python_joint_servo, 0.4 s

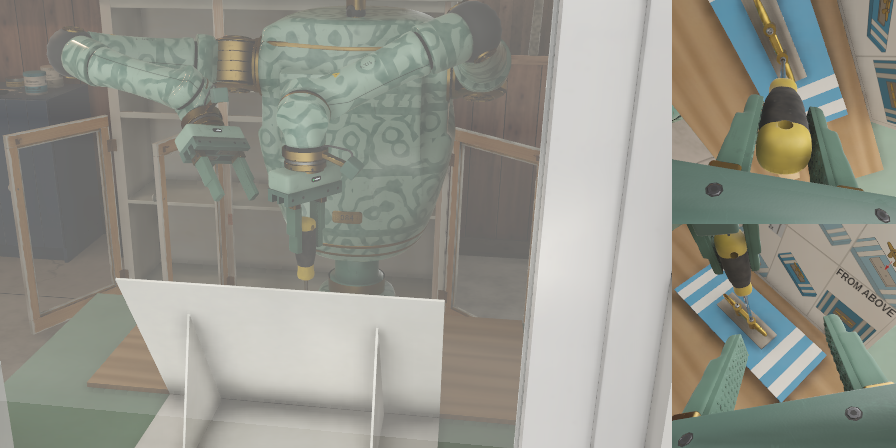R joints 113 65 -112 139 -135 47 -161, 435 -141 292, 55 52 -65, 79 -58 20, 60. L joints 118 1 -121 79 142 -78 141, 482 -15 232, 0 0 -100, 80 -60 0, 33. Torso joints 376. Base. Camera 1629 221 681, -93 -15 -34, -16 99 0
right.servo_j([1.977, 1.128, -1.951, 2.417, -2.361, 0.823, -2.811])
right.gripper.move(0.060)
left.servo_j([2.056, 0.014, -2.119, 1.386, 2.486, -1.368, 2.467])
left.gripper.move(0.033)
torso.move(0.376)
base.move(0.000, 0.000, 0.000)

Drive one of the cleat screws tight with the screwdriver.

right.servo_j([1.974, 1.127, -1.952, 2.416, -2.363, 0.822, -2.810])
left.servo_j([1.952, 0.065, -1.975, 1.392, 2.371, -1.493, 1.842])
left.gripper.move(0.023)
